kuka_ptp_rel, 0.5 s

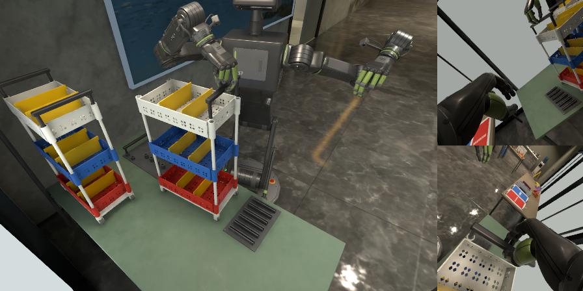R joints 101 14 -58 69 100 -91 -16, 499 17 649, 1 0 -100, 21 98 0, 12, tips 15 31 124, 23 59 125, 6 59 125, -10 43 56, -22 42 51. L joints 134 119 -85 116 115 -83 -20, 285 452 585, 35 -17 -92, -83 41 -39, 16, tips 15 -31 124, 23 -63 125, 7 -62 125, -10 -40 66, -21 -39 60. Torso joints 469. Base. Camera 1180 254 1002, -71 -28 -64, -34 94 -2

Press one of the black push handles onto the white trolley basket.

R: PTP_REL {A1 -1.36, A2 0.50, A3 -0.71, A4 2.50, A5 -1.48, A6 1.22, A7 0.53}
R: GRIP(0.0)
